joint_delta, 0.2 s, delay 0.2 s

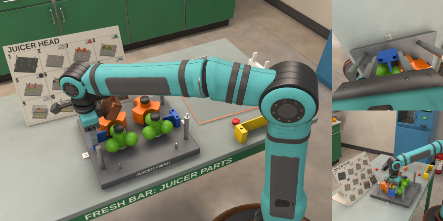R joints -46 4 99 0 77 138, 507 455 103, 0 0 -100, 100 -4 0, 55. Base. Camera -253 559 884, 66 -32 -68, -45 -89 -1

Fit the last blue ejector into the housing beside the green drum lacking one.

R500502509500490500485 B500500500
